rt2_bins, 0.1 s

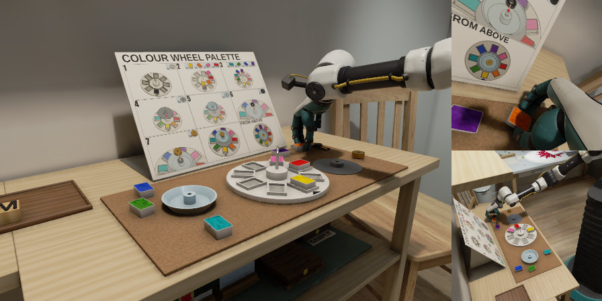R 417 -669 28, 0 0 -100, 60 -80 0, 32, tips 16 25 124, 23 72 125, 7 72 125, -10 41 65, -21 39 59. Base. Camera 236 162 256, 43 -86 -29, -89 -45 -1

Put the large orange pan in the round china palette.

0 128 128 128 128 128 128 146 128 128 128 128 128 128 128 128 128 128 128 128 128 128 128 128 128 128
